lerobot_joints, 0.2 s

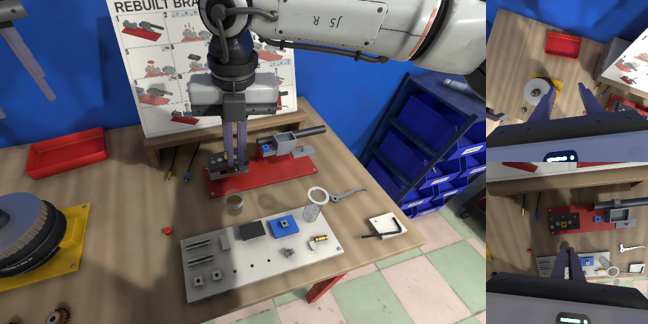R joints 101 8 -92 81 -78 91 -110, 458 15 150, -1 0 -100, 5 -100 0, 8. L joints 124 58 -97 103 -82 107 -92, 455 341 286, 18 18 -97, 70 -71 0, 58. Torso joints 334. Base. Head 0 48. Camera 149 0 482, 67 0 -74, 0 -100 0
{"right_j1.pos": 101.3, "right_j2.pos": 8.4, "right_j3.pos": -92.2, "right_j4.pos": 81.1, "right_j5.pos": -78.1, "right_j6.pos": 91.2, "right_j7.pos": -110.2, "right_grip.pos": 6, "left_j1.pos": 124.5, "left_j2.pos": 57.5, "left_j3.pos": -97.1, "left_j4.pos": 102.8, "left_j5.pos": -82.4, "left_j6.pos": 107.1, "left_j7.pos": -92.3, "left_grip.pos": 45, "t1.pos": 334.2, "forward.pos": 0.0, "left.pos": 0.0, "turn_left.pos": 0.0, "pan.pos": 0.0, "tilt.pos": 47.9}

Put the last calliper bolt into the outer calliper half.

{"right_j1.pos": 99.5, "right_j2.pos": 6.4, "right_j3.pos": -92.5, "right_j4.pos": 70.5, "right_j5.pos": -80.6, "right_j6.pos": 91.7, "right_j7.pos": -129.6, "right_grip.pos": 0, "left_j1.pos": 124.5, "left_j2.pos": 57.5, "left_j3.pos": -97.1, "left_j4.pos": 102.7, "left_j5.pos": -82.4, "left_j6.pos": 107.1, "left_j7.pos": -92.4, "left_grip.pos": 45, "t1.pos": 334.2, "forward.pos": 0.0, "left.pos": 0.0, "turn_left.pos": 0.0, "pan.pos": -0.1, "tilt.pos": 47.9}
